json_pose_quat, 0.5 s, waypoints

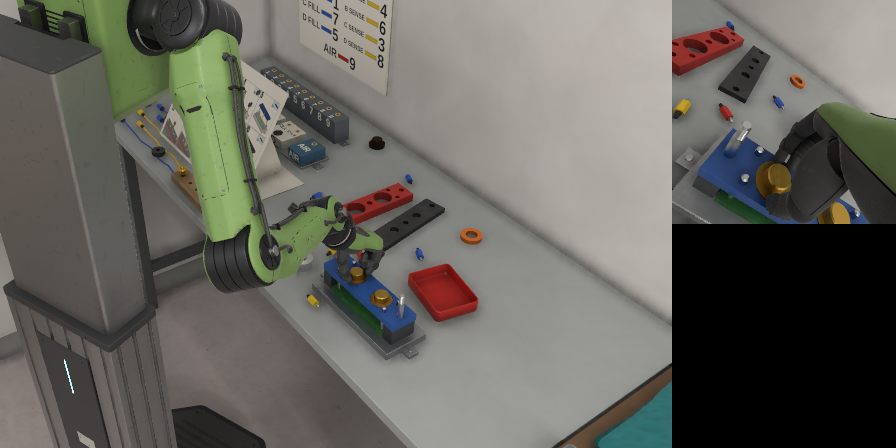R 297 -325 85, 2 2 -100, 94 -34 1, 32, tips 14 24 124, 24 72 126, 6 70 125, -10 43 57. Base. Camera -725 -903 1085, 68 42 -60, 54 -84 2
{"arm": {"position": [0.297, -0.325, 0.085], "rotation": [0.003, -0.820, -0.572, -0.013], "gripper": 0.032, "thumb": [0.014, 0.024, 0.124], "index": [0.024, 0.072, 0.126], "middle": [0.006, 0.070, 0.125], "ring": [-0.010, 0.043, 0.057]}, "base": [0.000, 0.000, 0.000]}

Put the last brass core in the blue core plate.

{"arm": {"position": [0.297, -0.325, 0.094], "rotation": [0.000, -0.818, -0.574, -0.012], "gripper": 0.054, "thumb": [0.015, 0.009, 0.124], "index": [0.024, 0.085, 0.125], "middle": [0.006, 0.085, 0.125], "ring": [-0.010, 0.041, 0.065]}}
